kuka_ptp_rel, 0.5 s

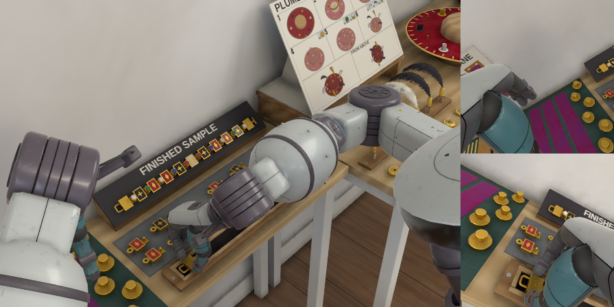R joints 116 27 -80 124 -135 97 -85, 653 84 815, 1 13 -99, 100 -5 1, 15, tips 21 33 153, 23 82 155, 9 55 79. L joints 129 69 -54 123 80 -97 49, 641 321 1079, 0 0 -100, -100 0 0, 119, tips 22 14 152, 30 -130 154, 6 -130 154. Torso joints 242. Base. Camera 72 514 1689, 55 -53 -64, -73 -69 -5

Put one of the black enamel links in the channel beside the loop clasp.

R: PTP_REL {A1 -0.01, A2 -0.08, A3 -0.02, A4 0.03, A5 -0.01, A6 0.08, A7 0.08}
R: GRIP(21.3)
R: SET_thumb({thumb_x 0.0, thumb_y -3.4, thumb_z 0.0})
R: SET_index({index_x -1.0, index_y 4.4, index_z 0.0})
R: SET_middle({middle_x 0.0, middle_y -0.7, middle_z 12.6})
